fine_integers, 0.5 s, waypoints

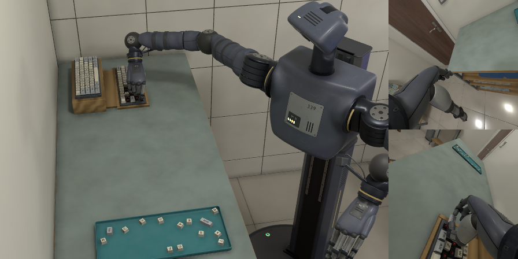R 170 -712 45, 1 2 -100, 64 77 2, 8, tips 17 31 106, 18 62 108, 6 45 63, -10 43 56, -22 42 51. L 460 350 223, 0 0 -100, -100 0 0, 96, tips 15 12 123, 21 -106 124, 4 -106 125, -13 -107 122, -28 -104 102. Base. Camera 1396 694 1284, -59 -54 -61, -68 74 1
17023,-71222,4506,10627,29513,303,759,1747,3096,10641,1776,6234,10803,622,4476,6259,-1017,4337,5569,-2193,4174,5099,46006,35007,22329,22215,-22212,5,9600,1510,1198,12309,2108,-10567,12423,400,-10621,12529,-1252,-10688,12155,-2813,-10439,10221,0,0,0

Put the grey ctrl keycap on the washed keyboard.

16372,-72217,4308,10291,29696,109,0,1740,3686,10338,1899,5539,10486,622,4479,6250,-1030,4367,5544,-2125,4088,5179,45997,35053,22313,22214,-22210,2,9600,1510,1198,12309,2108,-10567,12423,400,-10621,12529,-1252,-10688,12155,-2813,-10439,10221,1,1,2
